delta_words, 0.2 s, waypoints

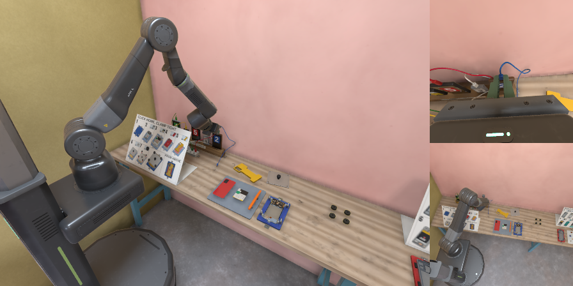R 17 555 1027, 41 64 65, 84 0 -54, 8. Base. Camera 711, 1 52 85, 100 -2 0

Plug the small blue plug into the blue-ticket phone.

R right 1 up 2 near 1 tipaway 0 close 8 B500500500
